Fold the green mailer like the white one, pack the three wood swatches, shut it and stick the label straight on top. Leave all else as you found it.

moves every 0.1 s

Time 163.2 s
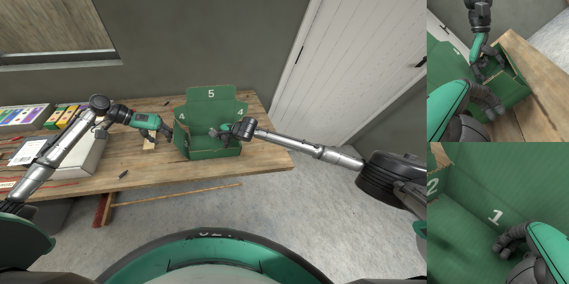C551 R509626350487599498476499597049t515515624i524580625m506577624r490540567l479539559e594567282 L450608339520598503403521489038t515480624i524427625m506427625r490460566l479461560e395575260 E501550

L539492507500500493500
L537497507501500488500
Rt499500501 L535504507501500486500
Rm501519504 L533509506501500487500
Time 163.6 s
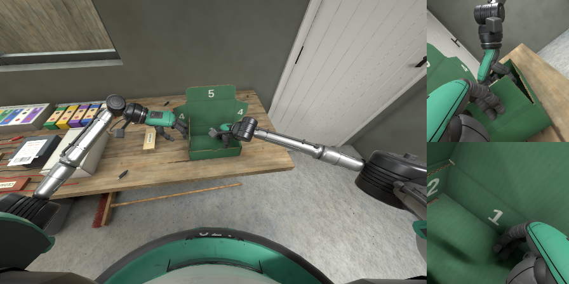C551 R509626350487599498476499597048t515515624i524580625m506577624r490540567l479539559e594567282 L468605341534594504407534489038t515480624i524427625m506427625r490460566l479461560e402580263 E501550

L529513506500500495500
Rt498499500 L526515505499500507500m501499500
L520514505498500516500i501496501m501498501
Rt499498500 L512512504498500519500m501497501
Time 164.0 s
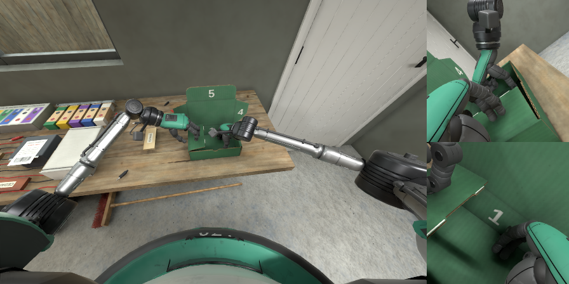C551 R509626350488599498476499597048t515515624i524580625m506578624r490540567l479539559e595567283 L478609342529596503405529489037t515480624i524428625m507429624r490460566l479461560e407582267 E501550

Rm501519504 L504509504498500519500
L502508503498500519500m500496501
L500508503500499516500
Rt499497500 L499509503503499513500
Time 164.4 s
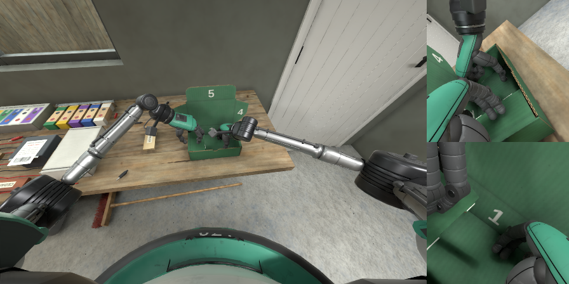C551 R509626350487599498476499597048t515515624i524580625m506578624r490540567l479539559e594567283 L478612342505600502401505489039t515480624i524426626m507426625r490460566l479461560e409578273 E501550

L497510503505499510500i499500500
L496510504506500509500m499500501
L497513503508499510500i499501500
L500517502510499513500m499501500
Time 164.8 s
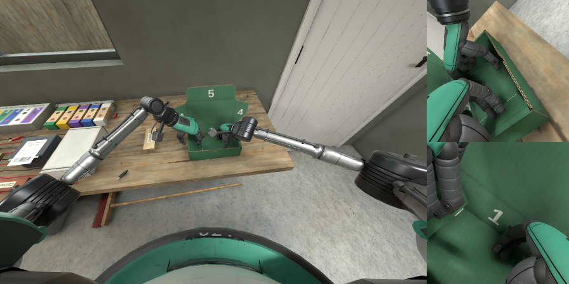C551 R509626350487599498476499597048t515515624i524580625m506578624r490540567l479539559e594567283 L477616343491599511401492487040t515480624i524425626m506424626r490460566l479461560e408578273 E501550

Rt498496501m501520504 L501516501509499512500i500502500m500502500
L500510502m500502499
hold
hold
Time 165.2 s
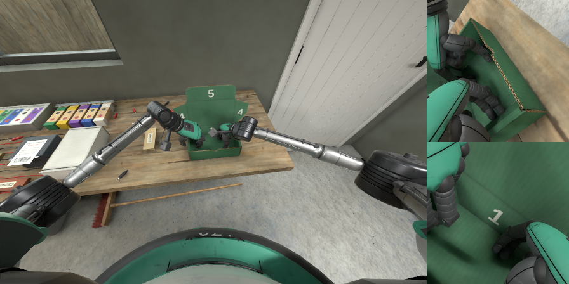C551 R509625350487599498476499597048t515516625i524580625m506578624r490540567l479539559e594567283 L477619343481596519403483485038t515480624i523427626m506426626r490460566l479461560e408578272 E501550

Rt498495500
Lt500499500i500501500
L500506502501499502500t500495500m500505500
Rt498494500 L502512502504498505500
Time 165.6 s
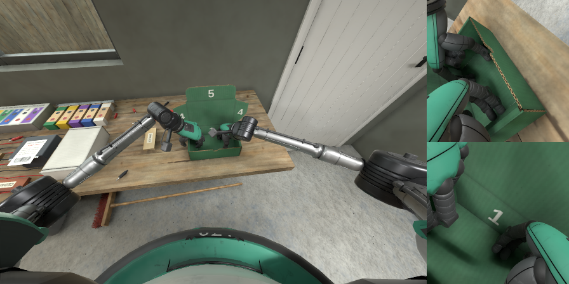C551 R509625350487599497476499597048t515515625i524580625m506578624r490540567l479539559e594567283 L477619343480596520403483485037t515479624i524427626m506428625r490460566l479461560e408579272 E501550

L502514502504499506500t500495500m500502500
Rm501521504 L501510502503499505500t500495500m500498500
Lt500496500
L499503503t500496500
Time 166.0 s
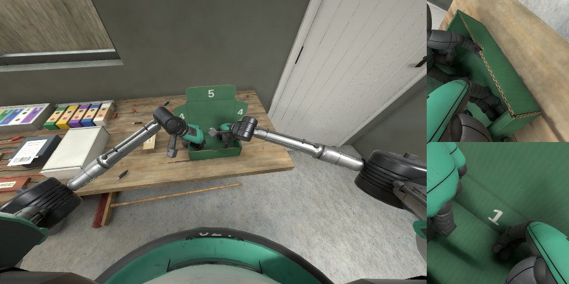C551 R509625350487599498476499597048t515515625i524580625m506578624r490540567l479539559e594567283 L477623343473593524404477482029t515472624i524427625m506428625r490460566l479461560e409580271 E501550

Rt498493499 L498503503500500501500t500496500
L497502503t500496500
L496502502t500496500
L495502502t501491497i500506499m500505499r500500499l500500499
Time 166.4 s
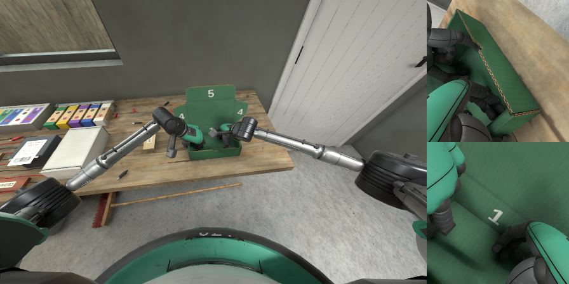C551 R509626350487599498476499597054t514510624i524580625m506578624r490540567l479539559e594567282 L477623343473593524404477482028t515469625i524426626m506427625r490460566l479461560e408579271 E501550

Rt501505500i500498500m500505502r500500499 L495503503t501490496i499509498m500508498r500500497l500500498
Rt502511500i500496500m500499501r500500497l500500498 L495503503t500495498i499508499m500507498l500500497
Rt502516499i499494499m500496500 Lt500495499i499508499m500507498
Rt502517499i499495499m500495500r500500497l501500497 Lt500494498m500508498r500499498
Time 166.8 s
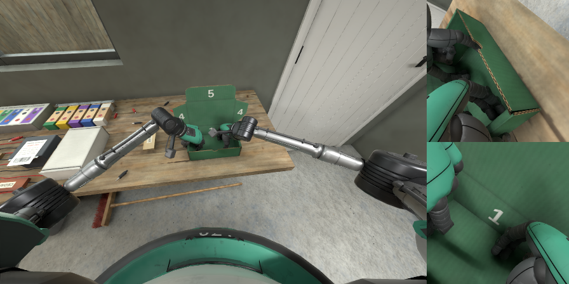C551 R508626349487599497475500597050t514511624i523575625m507577623r490540564l479539557e594567282 L476623342473593524404477482025t515467624i523427625m506427625r490460563l478461557e407579270 E501550

Rr500500497 L495502502500501496500t501493498i499509499
Rt501511499i500500501m499497501r500500497l501501498 L494501502501503489500t501492497i499509498m500509497l501499499
Rt501507500i501502501m499499502r500500497l500500498 L493500502501505483500t501491497i499510498r500500499
R501517497t500503500i501503500m499500502r500500497l500500498 L492499502501506481500t500491497i499510498m500508498
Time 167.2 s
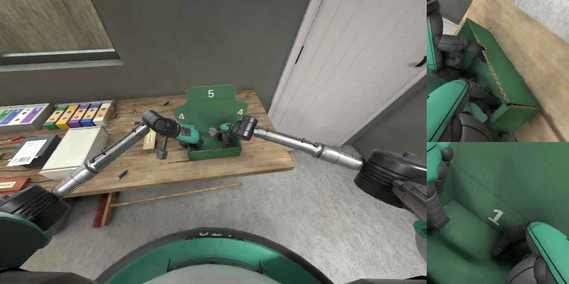C551 R508626350487599496475500597041t515518623i523573625m507576623r490540561l479540555e594566283 L476622342487596526401490486022t516466623i523428625m506430624r490459562l479460556e404579266 E501550

Rt500501501i501504500m500501502r500501498l500501499 L493499502501504486500t500490497m500507498
Rt500499501i500504500 L495500502501501493500t500489497i499510498m500507498r500500499l500500499
Rr500502501l500501501 Lt500489496i499511497m499509497
Rt500498500m500502502r500501502l500500502 Lt500488496i499512497m499510497
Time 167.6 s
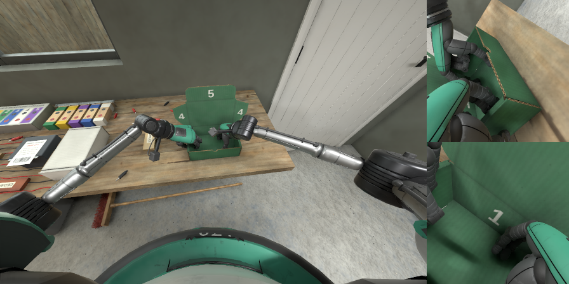C551 R508626350487599496475501597043t515519624i523577625m507576623r490541560l479541554e594566283 L475622342500596528401503489019t516464623i523429625m506430625r490459561l479460555e401579263 E501550

Ri500501500r500500502l500499503 Lt500487496i499513497
Rt500497501r500500502 L497501502499500501500t500486495m500511497
Rr500500502 L496502502499498507500t500485494i499514496m500511496r500500499l500500499
Rl500500501 L494503502499497510500t500484494m500512496
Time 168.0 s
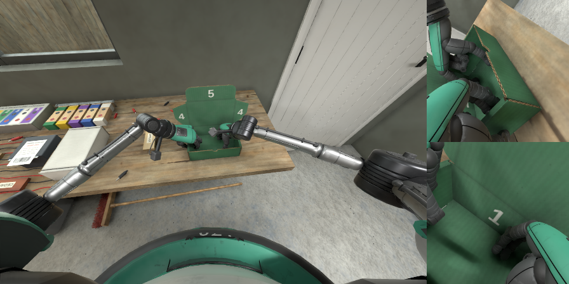C551 R508626350487599496475501597043t515519624i523578625m507576623r490541563l478540557e594566283 L475622342495596528401498488018t516463623i523429625m506430625r490459560l479460554e402579263 E501550

Rr500500502 L491503501499499501500i499515496m499513495
Rl501500501 L488502501500503490500t501483493
L488501501501505484500t501483493i499516496m499515495
L489501502502505484500t501483493i498517496r500500499
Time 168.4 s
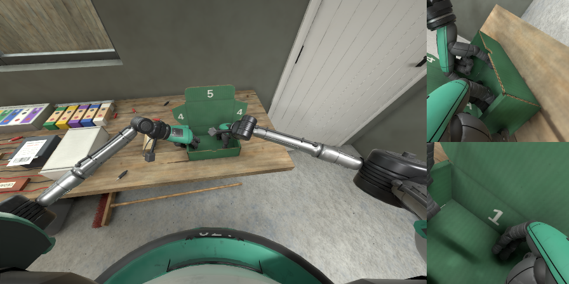C551 R508626349487599496475501597043t515519624i523578625m507576623r490541564l479540558e594566283 L474622342509595529401511493016t516461623i524430625m506431625r490458559l478460554e400579261 E501550

Rl500500501 L492501502501502489500t501481492i498518495m500516494l500499499
Lt501480491i498518494
Li498519494m500517493
Rm499503502 Lt501479490i498519494
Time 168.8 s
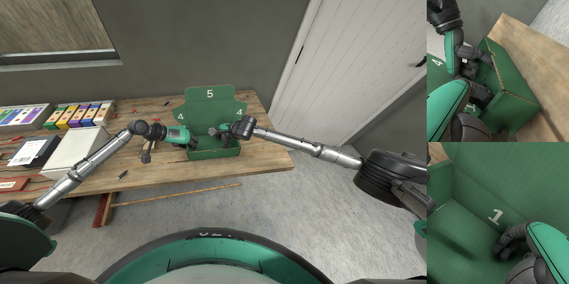C551 R508626349487599496475501597043t516519624i523578625m507576623r490541565l479539558e593566283 L474622342515594530402518494014t516461623i524431625m506432625r490457559l478459553e399579258 E501550

Ri500501500 Lt501478490m499517493r500500499
Lt501477489i497520494m499518492
hold
Lt501475487i497520493l500500499
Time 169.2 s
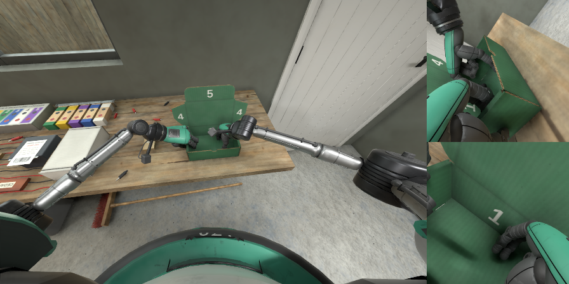C551 R508626349487599496475501597044t516519624i523579625m507576623r490541565l479539558e593566283 L474622342515594530402518494014t516461623i524431625m506432625r490457558l478459553e399579258 E501550

L495501502499499501500
L496501502498498508500t501473486i498521492m499519491r500500498
L497502502497496515500
L498503503497494519500t501473485i497523492m499520490l501500499
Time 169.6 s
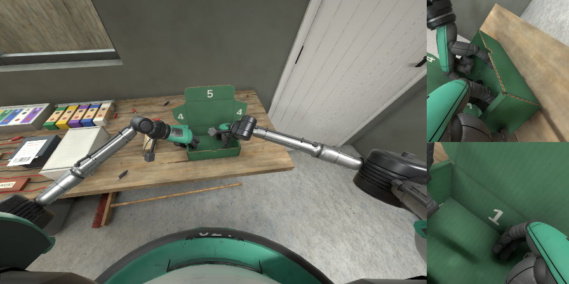C551 R508626349487599496475501597044t516519624i523579625m507577623r490541565l479539558e594566283 L474622342502596528401505491011t516460622i524433625m506433624r490457556l478459552e399578261 E501550

L496504502498495515500t502472485
L493503502499499502500t502471484
L490503502500503490500
L488502502501504483500
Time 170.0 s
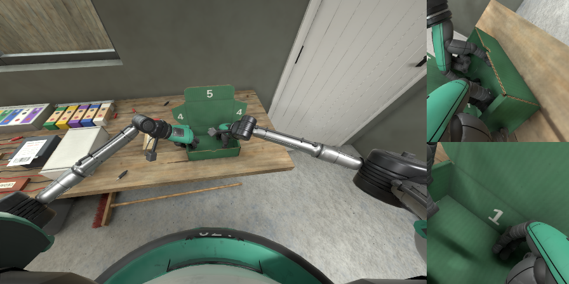C551 R507626349487599496474501597043t516519624i523579625m507577623r490541565l479539558e593566283 L473622342500596528401503490007t516459622i523437624m506437623r490456556l479459551e399578262 E501550

L488502502501504483500t505465479i498518493m499517493r500501499l500499500e490498486
L491502502500502489500
Li497519493m499517492
Lt504465479i496519493m499518491
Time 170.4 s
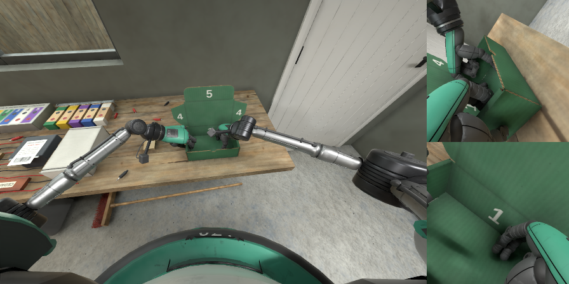C551 R507626349488599496474501597044t517518624i523579625m506576623r490541565l479540558e594567283 L472621342515594530402517495003t517457622i524439624m506439624r490455557l478458551e397577259 E501550

hold
hold
hold
L500502503495498503500i498519492m500518491
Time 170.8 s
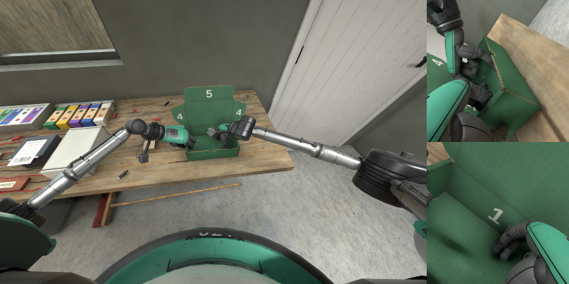C551 R507626349488599496474501597044t517518624i523579625m506576623r490541565l479540558e593567283 L472622342515594530402517495003t516457622i522439624m505439624r490455557l478458551e397577259 E501550

L502501504490497507500
L504501505488496510500
L505502506487496510500
L504504506484497507500
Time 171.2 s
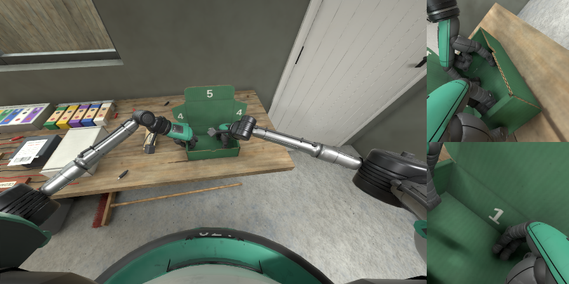C551 R508626349488599496475501597045t517517624i523579625m506575623r490541565l479540558e594566283 L473621342501599516401502490003t515459623i523441624m505440623r490457554l478458551e401576266 E501550

L503506506482498503500t505463477i498516493
L503510505485499504500
L502513505490499506500t506461476i498514494m501514493
L501514504493499505500i498515493
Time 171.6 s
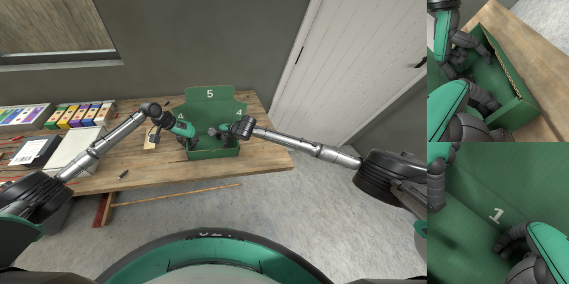C551 R508626350488599496474501597045t517518624i523579625m506576623r490541565l479540559e594567284 L474622343494600504401494489003t515460624i523442624m506442623r490457553l478458551e406575274 E501550

hold
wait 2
Lt502478491i498507497m498507497r500500501
L501514502t499500500i499500500m500501500r500500501
L501515502496499499500t500501500i500499500m500499500r500500501
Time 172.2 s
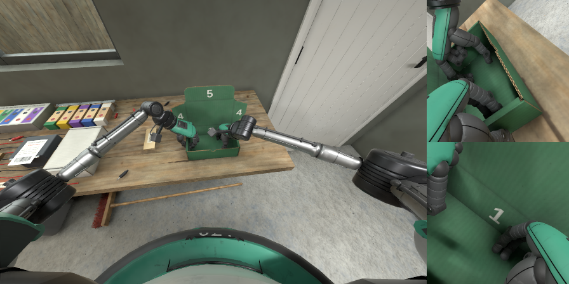C551 R508626350488599496474501597045t517518624i523579625m506576623r490541565l479540559e594566284 L474622343493600503401493489005t516462624i523442623m507443622r490457553l478458551e406575275 E501550

Lt500501499i501498500m501498500r500500501
L499514502496499499500t500499499i501497500m501497500r500500501
Lt500499499i500496500m500496500
Lt500509499i500490501m500490501r499501504l501502502
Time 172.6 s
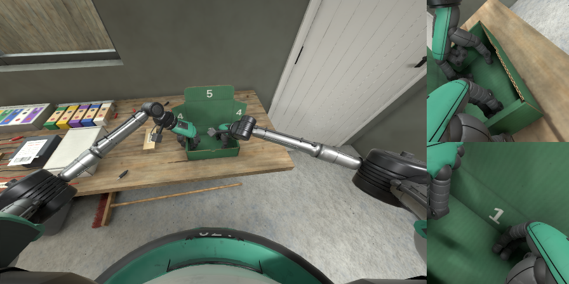C551 R508626349488599496474501597045t517518624i523579625m506576623r490541565l479540559e593567284 L475622343494600502401494489013t515467624i523439623m508439622r491457551l478458551e407575275 E501550

L498513502497500499500t500517499i500484501m499484502r499502508l500501503
Lt500520499i500484501m499485502r499502514l501502506
L497511501t500511501i500491501m499491502r499499515l500501504
L496504501497499497500t500502501i500498501m499498501r499500517
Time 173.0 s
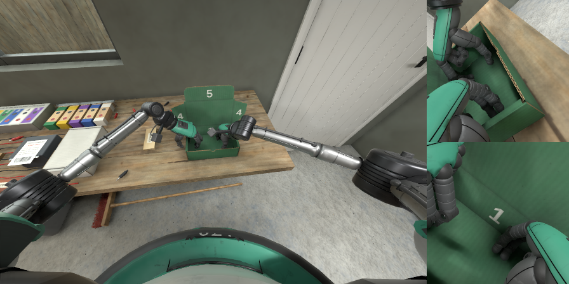C551 R508626350488599496474501597045t517518624i523579625m506576623r490541565l479540559e593566284 L475622343495600503401495489048t515485624i523422625m507423625r490458558l478460557e407576275 E501550

L497495501497499495500l500500502
L498483501497500495500r500499512
L501470502r500498511
L502460503r501500502l501500501
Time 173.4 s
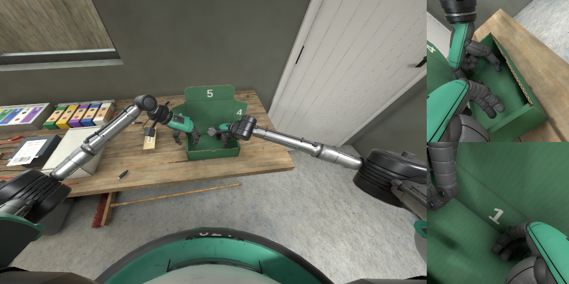C551 R508626349488599495475501597045t517517624i523578625m506575623r490541565l479540558e594566283 L474613342500600501401500489044t516483625i523423626m506424625r489458574l478460558e405574273 E501550

L502460502r501502496
L501468502r500502492
L501477502r500502496l500501501
L501488502r500500498
